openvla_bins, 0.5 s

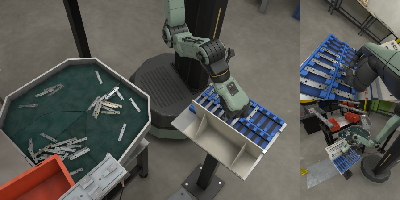R 297 47 1048, 2 60 80, 63 62 -48, 0, tips 23 41 129, 25 67 131, 8 54 76, -14 52 67. Base. Camera 1010, -1 -58 -81

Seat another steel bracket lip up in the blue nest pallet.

153 167 124 128 124 122 0 128 128 128 128 128 128 128 128 128 128 128 128 128 128 128
